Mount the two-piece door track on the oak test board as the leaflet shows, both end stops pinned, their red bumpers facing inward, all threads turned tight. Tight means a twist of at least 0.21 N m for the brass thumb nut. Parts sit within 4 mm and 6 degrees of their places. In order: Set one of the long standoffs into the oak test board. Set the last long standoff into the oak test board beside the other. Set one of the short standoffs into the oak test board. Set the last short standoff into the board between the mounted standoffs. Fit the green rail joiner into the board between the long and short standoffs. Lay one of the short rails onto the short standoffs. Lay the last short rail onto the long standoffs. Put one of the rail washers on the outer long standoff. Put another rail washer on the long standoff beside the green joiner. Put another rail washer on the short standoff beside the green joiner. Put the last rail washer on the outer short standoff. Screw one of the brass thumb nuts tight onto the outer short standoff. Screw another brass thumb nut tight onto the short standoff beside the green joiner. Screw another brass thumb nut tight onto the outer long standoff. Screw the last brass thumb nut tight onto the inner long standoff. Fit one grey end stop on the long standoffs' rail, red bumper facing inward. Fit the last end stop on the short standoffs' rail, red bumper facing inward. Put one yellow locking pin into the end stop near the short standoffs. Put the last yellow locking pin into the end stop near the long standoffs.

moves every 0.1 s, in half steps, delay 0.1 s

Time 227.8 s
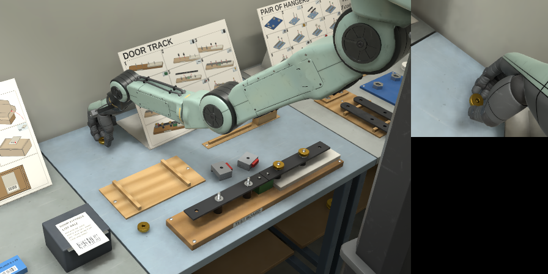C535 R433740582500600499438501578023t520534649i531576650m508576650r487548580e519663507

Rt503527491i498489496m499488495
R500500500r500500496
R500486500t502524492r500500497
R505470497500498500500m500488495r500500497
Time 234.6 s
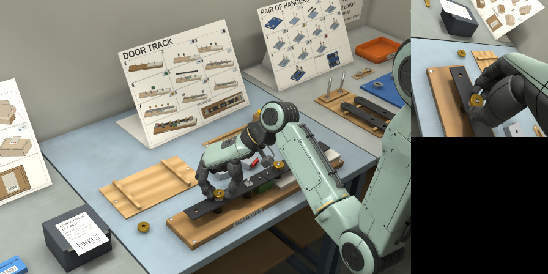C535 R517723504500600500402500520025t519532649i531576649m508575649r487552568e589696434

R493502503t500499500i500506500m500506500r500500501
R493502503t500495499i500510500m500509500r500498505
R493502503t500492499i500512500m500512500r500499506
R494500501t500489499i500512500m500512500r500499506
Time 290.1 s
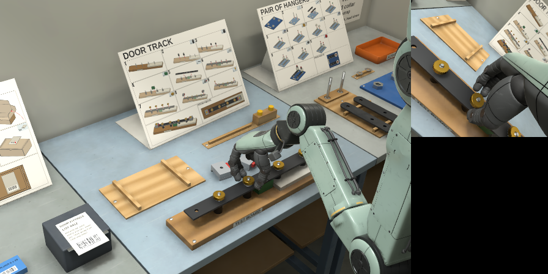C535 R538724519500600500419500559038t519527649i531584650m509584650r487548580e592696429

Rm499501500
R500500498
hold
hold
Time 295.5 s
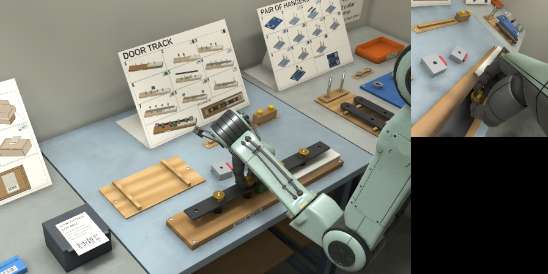C535 R537724517500600500564501577022t520542645i530584649m508581648r487548576e581695438

R492466511500484500500t499475503i500512501m500515501r500500503
R485470528500466500500t499473503i500513501m500516501r500500503
R482488541500456500500r500500502
R480504545500452500500m500504500
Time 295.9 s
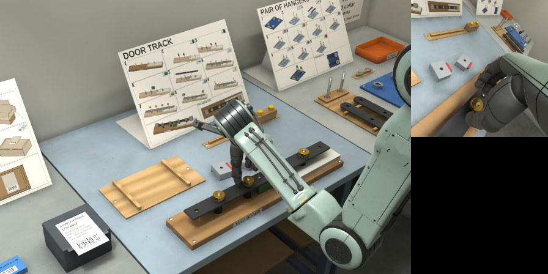C535 R534719522500600499547501588061t519517649i530597650m508597650r487548579e581695439

R479514547500450500500
R480518545502448500500
R480520545502448500500
R480520545502448502500
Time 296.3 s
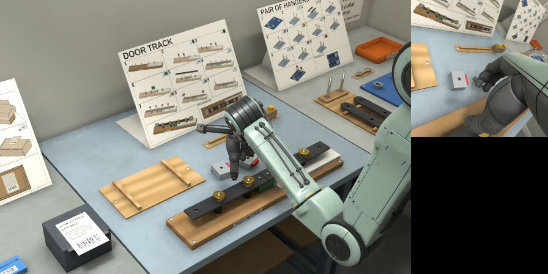C535 R529722532501600499509501600064t519514649i530598650m508598649r487548580e582695441

R479522547502448502500
R479522547502450502500
R480524545502450502500
R480526541502452502500
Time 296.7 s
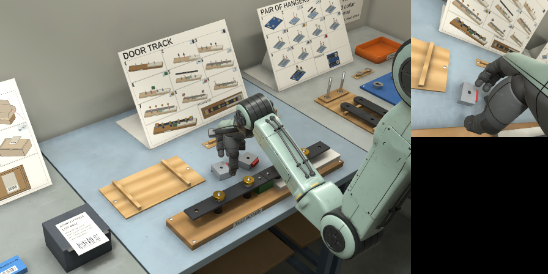C535 R524727542501600499471501596064t519514649i530598650m508598649r487548580e581694446

R486524532502464500500
R490520521502478500500
R494514509500488502500
hold
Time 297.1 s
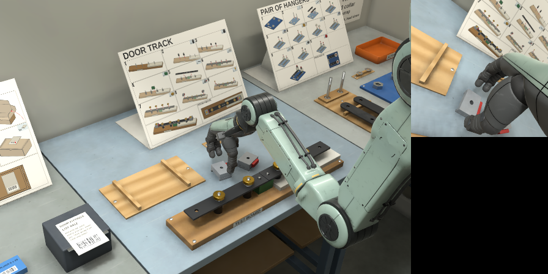C535 R522732547501600499452501588064t519514649i530598650m508598649r487548580e581693450

hold
R500500500
hold
R500508502502500500500
R498516502
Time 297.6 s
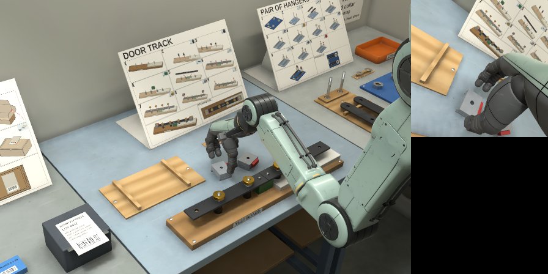C535 R522732548500600500452500588064t519514649i530598650m508598649r487548580e581693450

R498520500
R500522500
R500520500
R500514498
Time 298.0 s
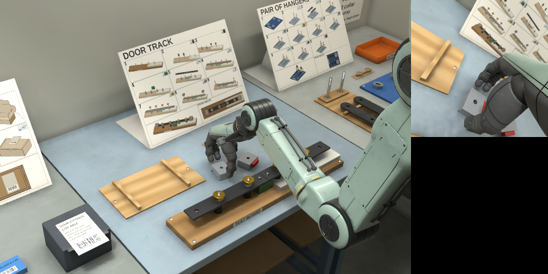C535 R522737548500600500452500588064t519514649i530598650m508598649r487548580e581693449

R500508500
hold
hold
hold
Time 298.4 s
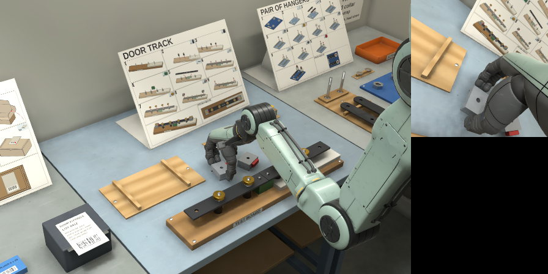C535 R522738548500600500452500588064t519514649i530598650m508598649r487548580e581693449

hold
R500498498
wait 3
Rt500505500i500497500m500498500
Rt500507500i500495500m500495500
hold
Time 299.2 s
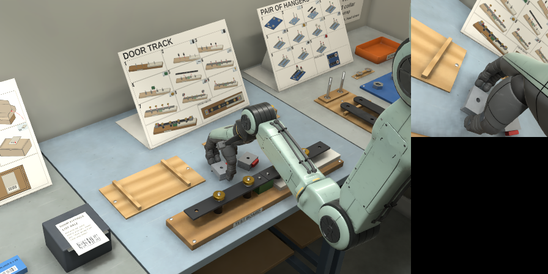C535 R522738548500600500452500588061t519516649i530596650m508597650r487548580e581693449

Rt500504500i500495500m500495500
Rt500503500i500495500m500496500
Rt500503500i500495500m500496500
Rt500499500i500499500m500496500
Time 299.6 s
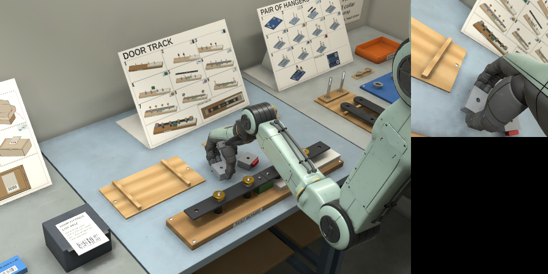C535 R522738548500600500452500588050t519521649i530590650m508591650r487548580e581693449

Rt500501500i500499500m501500500
Rt501509499i500495499m500497499r500500498
Rt501517497i499492498m500495498r500500496
R500494500t501520496i499490498m500492498
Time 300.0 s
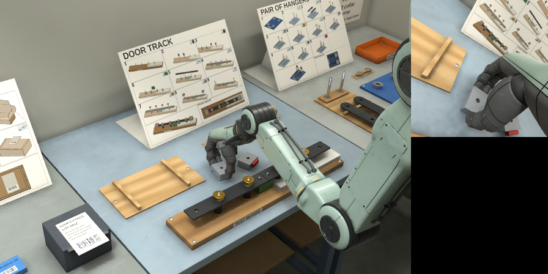C535 R522738548500600500452500588048t520522649i531589650m508590649r487548578e581693449

R498480498r500500496
R496462489500498500500i499489498m500491498r500500497
R488444465500496500500t502518497r500500497
R481438438500494500500r500501497
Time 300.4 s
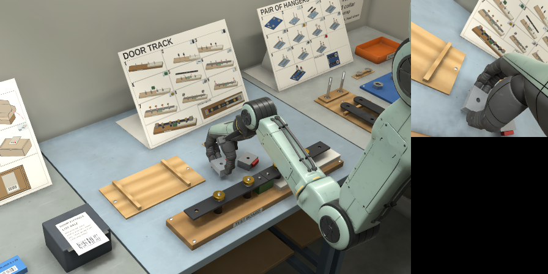C535 R520730544500600500451500587047t519523648i530589650m508589649r487548574e581693448

R473440414500492500500
R468448399500492500500r500501497
R463456392498490500500
R463464390498490500500r500501497
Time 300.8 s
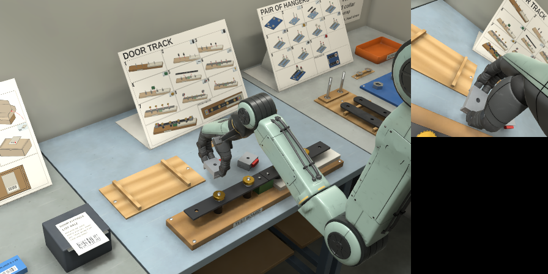C535 R514718523500600501446499584047t520523648i530589650m508589649r487549570e584695438

R464468388498490502500
R465476390498490502500
R467492400498490500500r499502499
R472510420496492499500
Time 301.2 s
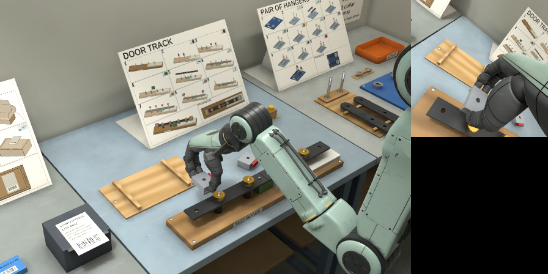C535 R507714500500600502440499580047t520523648i530589650m508589649r487551568e589696431

R483524450
R494526479
R499516494
hold
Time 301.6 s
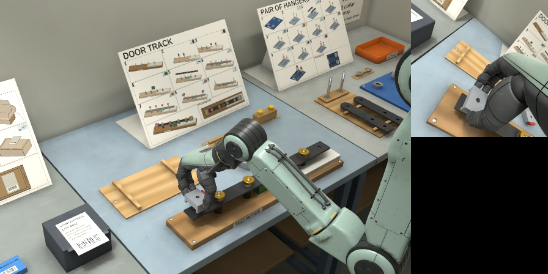C535 R505718493500600500438500579047t520523648i530589650m508589649r486552568e592696428

hold
R498506500
R498514500
R498518500
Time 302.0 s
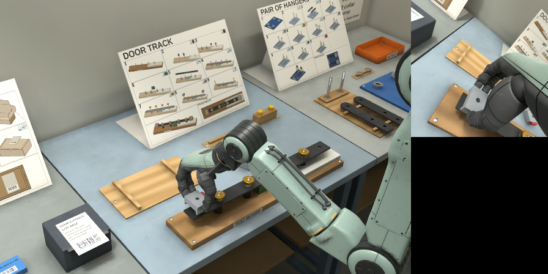C535 R504720493500600500438500579047t520523648i530589650m508589649r486552568e592696428

R500518500
R500518500500502500500
R500516500
hold
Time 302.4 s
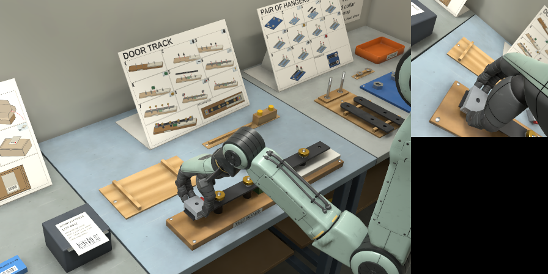C535 R504724493500600500439500579047t520523648i530589650m508589649r486552568e593696427

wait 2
R500500500t501510498i500495499m499496499
Rt500501500i500499500m500499500
Rt500499500i500501500m500501500
hold
Rt500499500i500501500m500501500
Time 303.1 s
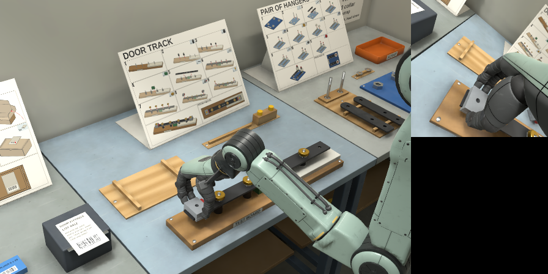C535 R504724493500600500439500579050t519521649i531590650m508590650r486552568e593696427

Ri500501500m500501500
Rt500495500i500505500m500505500r500500501
Rt500495500i500506500m500506500r500498505
Rt500496500i500504500m500504500r500499506
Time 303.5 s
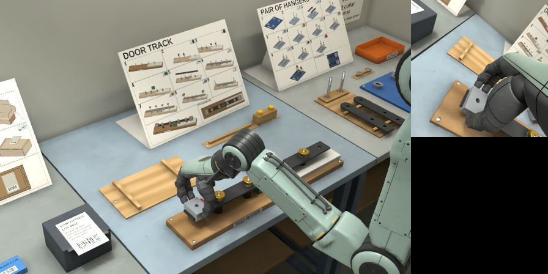C535 R504724493500600500439500579058t519517649i531594650m508595650r486552569e593696427

Ri500502500r500499506
Rr501499506
Rr501498505
Rr501498504
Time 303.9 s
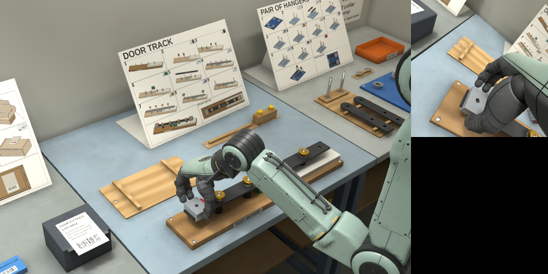C535 R504724493500600500439500579061t519516649i531596650m508596650r487549577e593696427

hold
Rr500500502
R500490500
R500472500
R510452514500498500500
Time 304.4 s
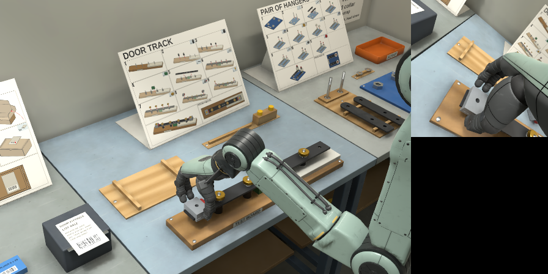C535 R504722493500600500439500579061t519516649i531596650m508596650r487549580e592696428

R523440539500494500500
R537452566500490500500
R548480584500488500500
R554502593500488500500
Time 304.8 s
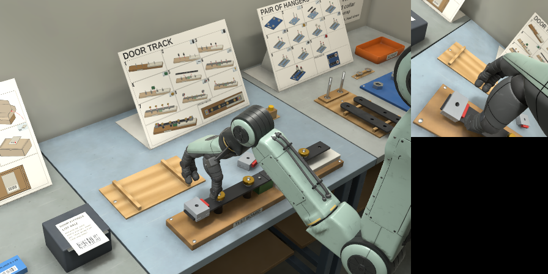C535 R510712503499600500435500576061t519516649i531596650m508596650r487549580e588696432

R557516598502486500500
R558522602502486498500
R562524605502486498500
R562524607502486500500
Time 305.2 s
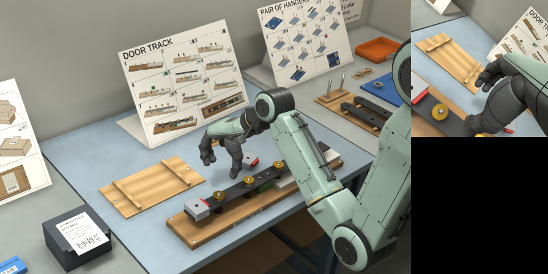C535 R523716525500600500427500568061t519516649i531596650m508596650r487549580e586695442

R563526609500486500500
R564530607500486498500
R558536596502486498500
R546542580502490498500
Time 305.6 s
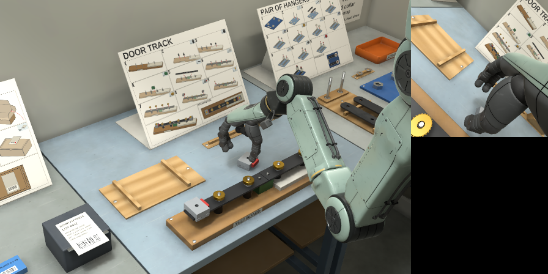C535 R536722549500600499419500559061t519516649i531596650m508596650r487549580e585691459

R529542552502494500500
R514538525
R505522507502500498500
R500506500502500498500
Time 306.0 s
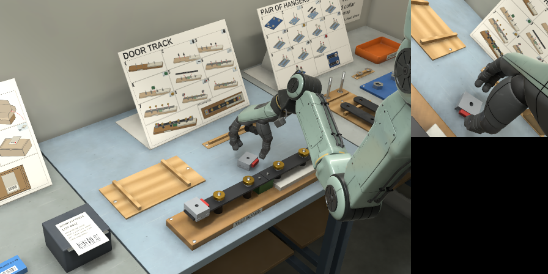C535 R542731559499600499417500556061t519516649i531596650m508596650r487549580e586689464

hold
hold
R500510498t500501500
R501520496
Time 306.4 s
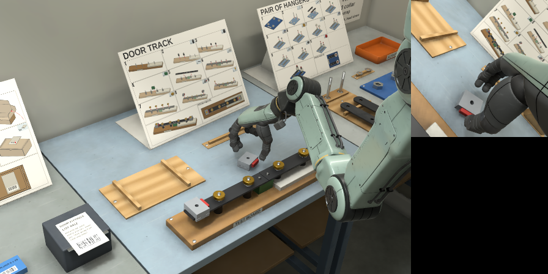C535 R542731559500600500417500556061t519516649i531596650m508596650r487549580e586689463

R500526498
R500524500
R500520500
R500514500
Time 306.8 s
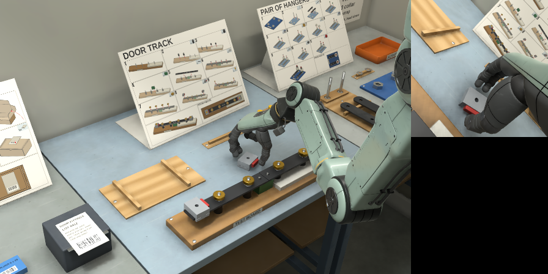C535 R542736559500600500417500556061t519516649i531596650m508596650r487549580e586690462

R500506500
hold
hold
Rt500503500i500497500m500497500
Rt500505500i500495500m500495500
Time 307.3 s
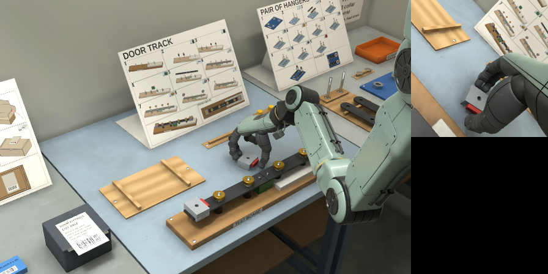C535 R542738559500600500417500556060t519517649i531596650m508596650r487549580e586690462

Rt500505500i500495500
Rt500504500i500495500m500495500
Rt500504500i500495500m500495500
Rt500504500i500495500
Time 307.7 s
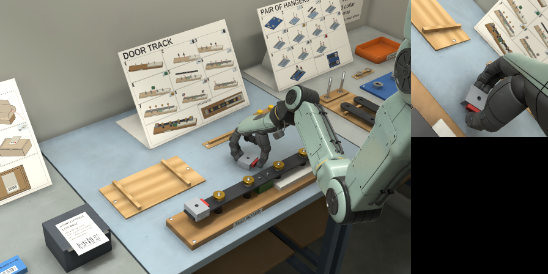C535 R542738559500600500417500556048t520522649i531589650m508589650r487549580e586690462

Rt500504500i500495500m500495500
Rt500501500i500499500m499500500
Rt500508499i500497499m500497499r500500498
Rt501515497i499494499m500494498r500500496
Rt501520496i499491498m500492497
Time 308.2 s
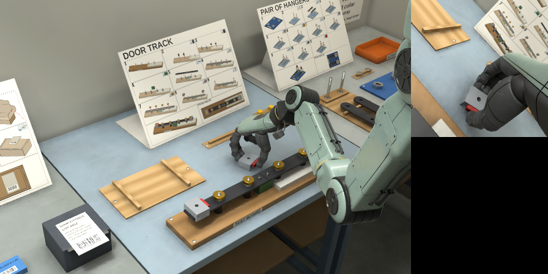C535 R542738559500600500417500556044t519524649i531587650m508587650r487549578e586690462

Rr500500496
R500492500t501519496i499489498m499490497r500500497
R500476500t502519496r500500497
R504454501500506498500m500490498r500500497
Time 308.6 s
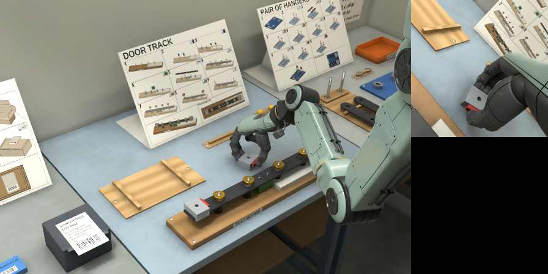C535 R542736559500600500417500556043t519525648i531586650m508587649r487549574e586690462

R512434500500514498500i499490498r500501497
R524428500500528500500
R538436501500542500500r500501497
R546452502500548500500
